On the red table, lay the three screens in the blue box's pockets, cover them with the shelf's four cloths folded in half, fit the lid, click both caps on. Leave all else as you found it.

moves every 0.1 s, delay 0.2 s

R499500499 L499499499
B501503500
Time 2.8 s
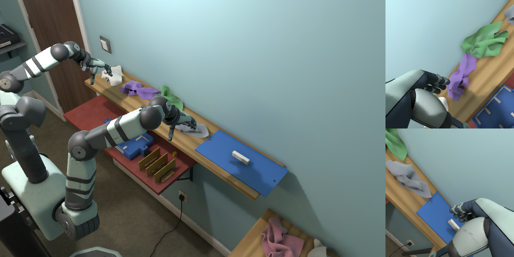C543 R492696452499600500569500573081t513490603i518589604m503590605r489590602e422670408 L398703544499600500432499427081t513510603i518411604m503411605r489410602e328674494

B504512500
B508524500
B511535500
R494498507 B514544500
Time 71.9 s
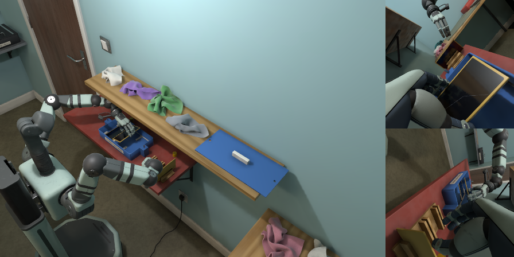C543 R455801493527590534425498566026t513520605i518559606m504559605r489559602e409733442 L409813568522596481428529563068t513499605i517418606m502420606r490420602e312765578

hold
L499499500
hold
hold
L499500499500500501500
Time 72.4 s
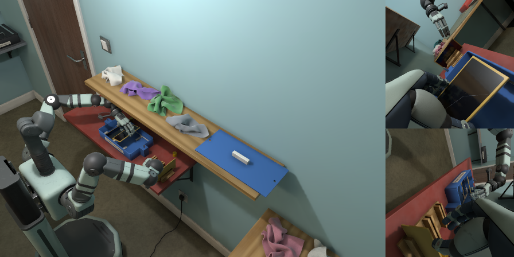C543 R456802492528590533425500566026t513520605i518559606m504559605r489559602e409733443 L408813569522596482428528564068t513499605i517418606m502420606r490420602e312764577

L499501500
L498502501501500502500
L497504501502500503500
L497508502503500504500
L497511503504501506500
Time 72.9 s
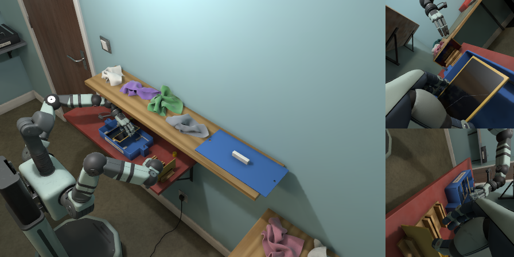C543 R456802492528590533425500566026t513520605i518559606m504559605r489559602e409733443 L408814569520596482428527564068t513499605i517418606m502420606r490420602e313764577

L497511503505501507500m501502500r499504501
L496512502505501507500
L497512501505500506500
L497511501505500505500
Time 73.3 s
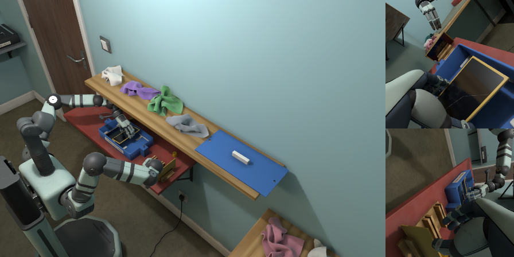C543 R456802492528590533425500566026t513520605i518559606m504559605r489559602e409733443 L407818571511599487427517566068t513499605i517418606m503420606r490420602e316762575

L498509501504500504500r501502500
L498508501503500503500
L499506500
L499504499
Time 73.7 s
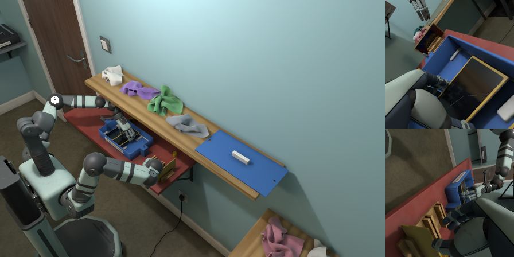C543 R456802492528590533425500566026t513520605i518559606m504559605r489559602e409733443 L405823572503600494426506567068t513499605i517418606m503420606r489420603e320760573

hold
hold
hold
L499500500
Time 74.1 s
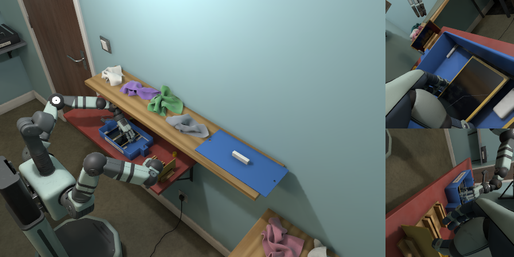C543 R456802492528590533425500566026t513520605i518559606m504559605r489559602e409733443 L405825572502600495426505567068t513499605i517418606m503420606r490419602e321760573

L499501500
L499502500
L499502500
L499501500
L499501499
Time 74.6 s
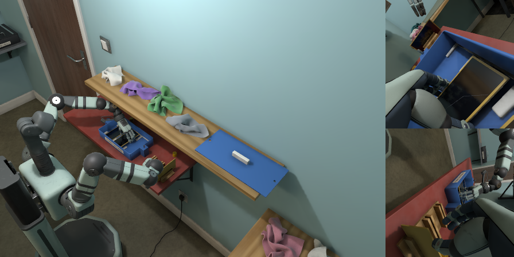C543 R456802492528590533425500566026t513520605i518559606m504559605r489559602e409733443 L405826572502600495426505567068t513499605i517418606m503420606r490419602e321761573

L499502499
L499499500
L499499500
L499499500500500500500
hold
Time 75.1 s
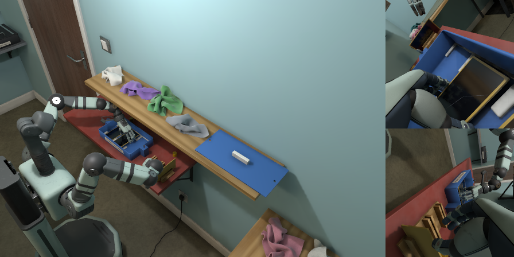C543 R456802492528590533425500566026t513520605i518559606m504559605r489559602e409733443 L405827572502600495426504567068t512499605i517418606m503420606r490420602e321761573

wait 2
Lt501486500i500508501m500501500
Lt500494500i500504501r500501500
Lt500500501i500499500m500499500r500499500
L499499499t500500501
